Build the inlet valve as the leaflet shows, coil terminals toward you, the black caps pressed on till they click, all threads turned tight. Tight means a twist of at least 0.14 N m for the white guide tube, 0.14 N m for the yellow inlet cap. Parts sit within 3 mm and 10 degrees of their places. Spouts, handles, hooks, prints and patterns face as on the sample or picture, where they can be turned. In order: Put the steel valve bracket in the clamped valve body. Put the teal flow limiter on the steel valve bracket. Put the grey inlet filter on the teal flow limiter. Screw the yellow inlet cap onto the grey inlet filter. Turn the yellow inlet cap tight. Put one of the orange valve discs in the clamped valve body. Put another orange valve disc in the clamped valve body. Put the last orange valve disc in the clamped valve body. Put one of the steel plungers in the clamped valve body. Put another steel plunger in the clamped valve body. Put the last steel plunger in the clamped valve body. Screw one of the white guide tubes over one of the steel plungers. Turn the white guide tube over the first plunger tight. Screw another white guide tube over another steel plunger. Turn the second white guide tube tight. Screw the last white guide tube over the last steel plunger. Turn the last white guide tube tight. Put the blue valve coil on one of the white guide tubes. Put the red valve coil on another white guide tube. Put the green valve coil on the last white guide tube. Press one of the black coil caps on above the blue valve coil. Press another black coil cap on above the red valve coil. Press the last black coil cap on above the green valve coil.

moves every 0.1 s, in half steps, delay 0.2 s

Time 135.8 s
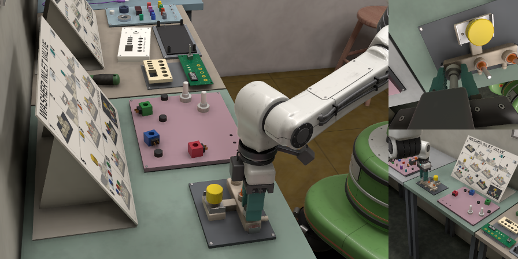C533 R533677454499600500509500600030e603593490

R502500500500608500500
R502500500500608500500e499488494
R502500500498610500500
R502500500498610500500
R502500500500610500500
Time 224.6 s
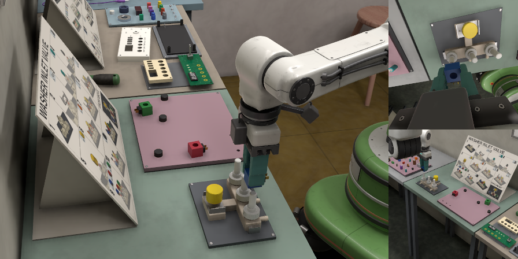C533 R533658454500600500481500598028e608587487

R500512500
R500504500500498500500
hold
hold
hold
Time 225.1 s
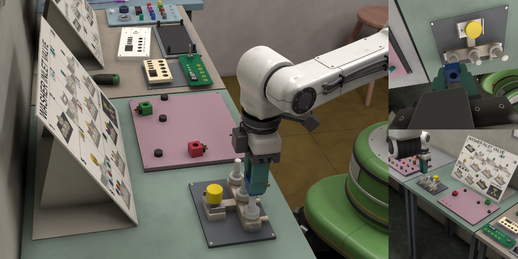C533 R533661454500600500480500598028e608588487

R500500500
R500504500
R500506500
R498508500
R498510500
R500510502
R502510502
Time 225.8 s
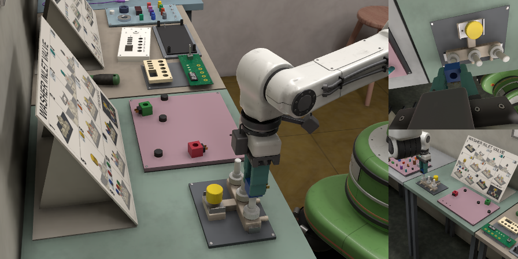C533 R533663454500600500480500598028e607589488

R500510500
R500510500
R500508500
R500508500
R500510500
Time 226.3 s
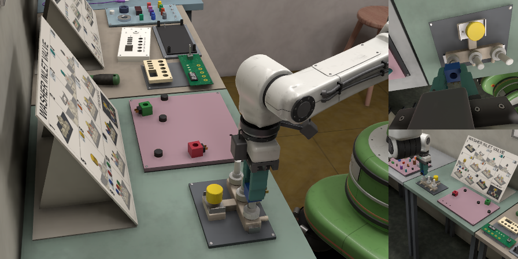C533 R533665454500600500480500598028e606591488

R500510502
R500508500
R500508500
R500510500
R500510500
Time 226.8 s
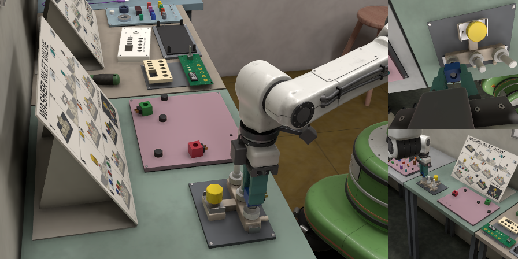C533 R533668454500600500480500598028e606591489

R500508500
R500504502
hold
hold
R500500500
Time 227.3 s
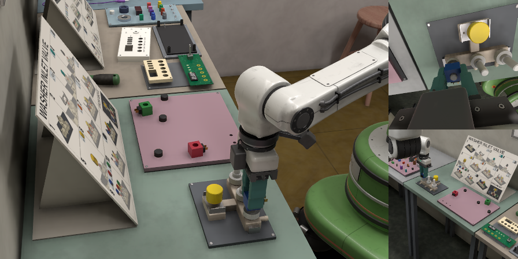C533 R533670454500600500480500598028e605592489

hold
R500498500500500500510
R500498500500500500508
hold
hold
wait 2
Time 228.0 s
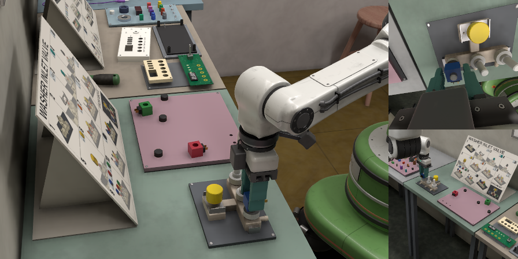C533 R533670454500600500480500598036e605592489

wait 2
R502488500
R502478500
R500464500
R498458504
R492462515e507482491
R486472532500500500505
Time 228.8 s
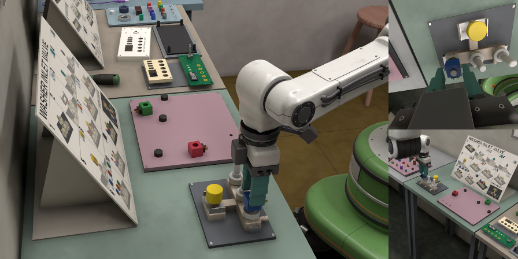C533 R533665454500600500480500598036e607590488

R474486555500496500500
R466496576500494500500
R458504591500494500500
R455508596502494500500e475516511
R455510596502494500500e467514512
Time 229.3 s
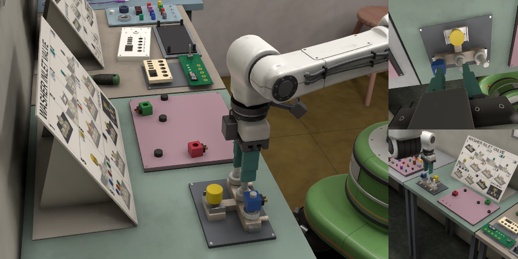C533 R527660467500600500477500597041e606592489

R457514596500492500500e466520516
R455516598500492500500e462524520
R455518598500492500500e458522521
R460520591500494500500
R463522581500494500500
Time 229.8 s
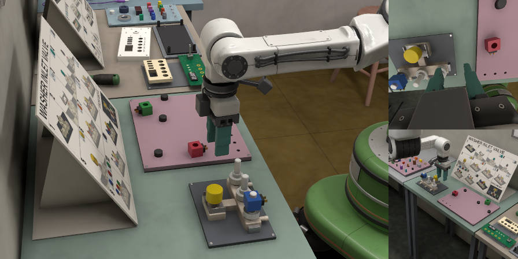C533 R515664492500600500471500596041e596597493

R471522564
R477522549502496500500
R487520530
R494516517
R498508504
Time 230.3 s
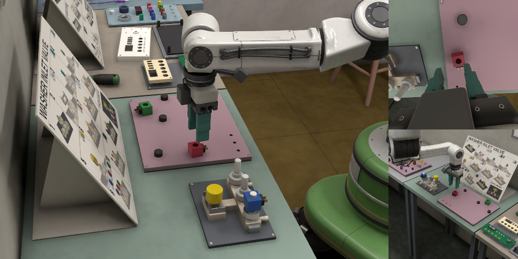C533 R507670510500600500467500594041e588602499

hold
hold
hold
R500508500
R500518500
R500528500
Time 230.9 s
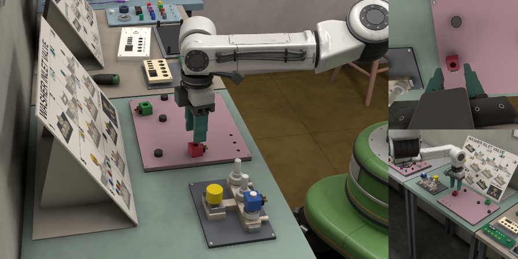C533 R507671511500600500467500594041e588602500

R500534500
R500534500e497506506
R500528500498500500460
R500518500
R500510500
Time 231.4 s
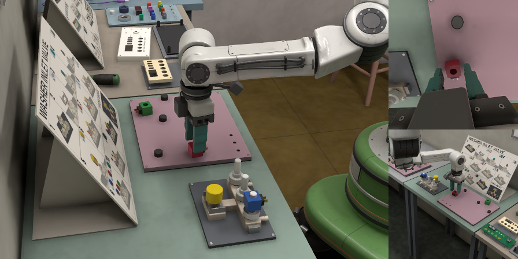C533 R507679511500600501467500594041e587604502

R500504500
hold
hold
hold
hold
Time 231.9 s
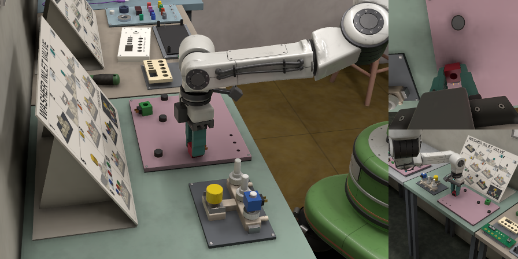C533 R507681511500600500467500594028e587605502

hold
R500492500
R500482500
R502466498
R505452493500502500500
R513436476500504500500
R523428459500506500500
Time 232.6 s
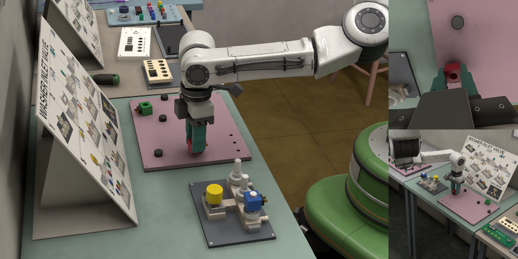C533 R507677510500600500467500594028e588603500

R533434438502508500500e538462463
R540446425502508500500
R547458416500508500500
R548468412500508500500
R550474410500508498500
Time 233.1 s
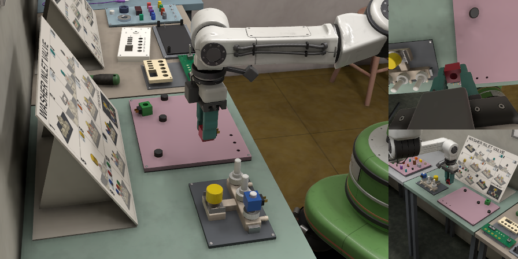C533 R514661496500600500472499596028e599595492

R548480410500506498500e540474481
R545488418500506500500e536476484
R540496429498506500500
R530506446
R520516462
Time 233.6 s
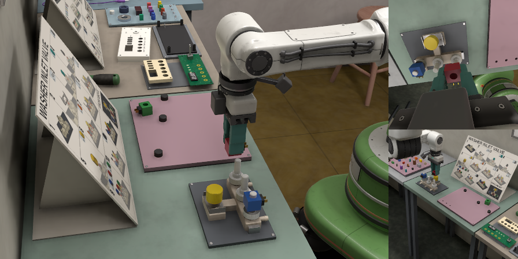C533 R527656473500600501479499598028e609590488

R510522481
R503522494500500500500
R500516502
R500510502
hold
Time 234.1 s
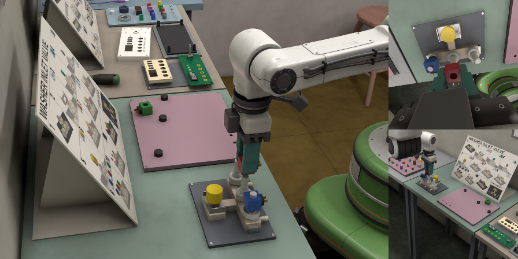C533 R530660467500600500480500598028e609591488

R500502500
hold
hold
hold
hold
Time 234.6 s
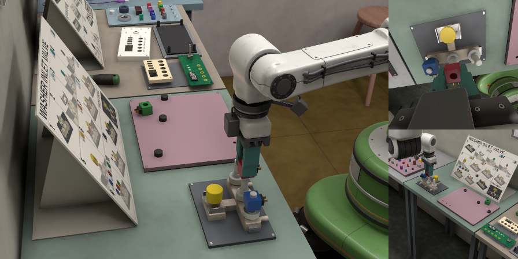C533 R530661467500600500480500598028e609591488

R500500500
R500504500
R500508502
R500510502
R500510500
R500510500
R500510500
R500510500
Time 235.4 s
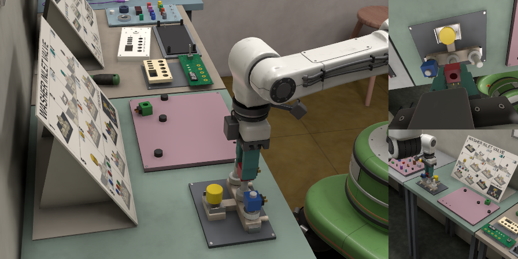C533 R530664467500600500480500598028e609593489

R500510500
R500508502
R500508502
R500510500
R500510500
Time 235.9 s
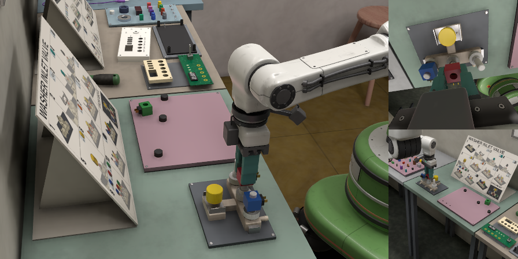C533 R530666467500600500480500598028e609594490

R500508500
R500508500
R500510500
R500510500
R500508502
